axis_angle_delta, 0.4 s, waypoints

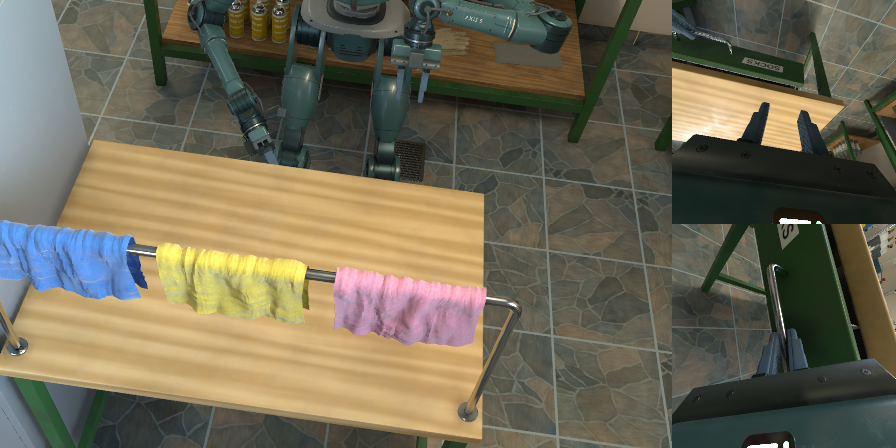R 446 -132 696, 67 58 -46, 56 0 83, 12. L 393 159 973, 39 0 -92, 0 100 0, 40. Base. Camera 1755 58 2210, -61 -2 -79, -11 99 7

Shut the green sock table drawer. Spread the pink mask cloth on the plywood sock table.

right position: 2.0 0.0 -0.1; rotation: -0.46 -0.61 -0.65 0.6; gripper: 0.0
left position: -0.1 0.8 0.8; rotation: -0.02 -1.00 0.00 1.5
base: 0.0 0.0 0.0
